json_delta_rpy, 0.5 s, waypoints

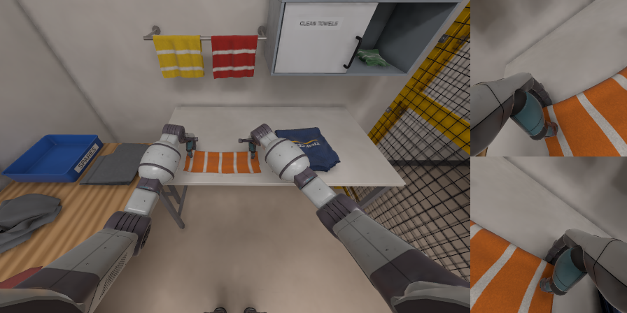R 815 -105 22, -6 0 -100, 100 -1 -6, 43, tips 21 26 154, 30 90 155, 6 90 155. L 827 264 22, -6 0 -100, -100 0 6, 46, tips 21 -24 153, 30 -91 155, 6 -90 154. Base. Head 0 48. Camera 114 0 761, 67 0 -74, 0 -100 0

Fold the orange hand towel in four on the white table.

{"right": {"position": {"x": 6.4, "y": -0.6, "z": -3.0}, "rotation": {"roll": -0.1, "pitch": -0.5, "yaw": 0.0}, "grip": 0.20, "thumb": {"thumb_x": 0.1, "thumb_y": 9.3, "thumb_z": 0.2}, "index": {"index_x": -0.1, "index_y": -12.5, "index_z": 0.2}, "middle": {"middle_x": 0.0, "middle_y": -10.3, "middle_z": 0.1}}, "left": {"position": {"x": 5.5, "y": -0.3, "z": -2.1}, "rotation": {"roll": 0.1, "pitch": 0.1, "yaw": -0.1}, "grip": 0.27, "thumb": {"thumb_x": -0.2, "thumb_y": -6.6, "thumb_z": 0.2}, "index": {"index_x": -0.1, "index_y": 9.0, "index_z": 0.1}, "middle": {"middle_x": 0.0, "middle_y": 8.0, "middle_z": 0.0}}, "base": {"forward": -0.4, "left": 0.0, "turn_left": 0.0}}
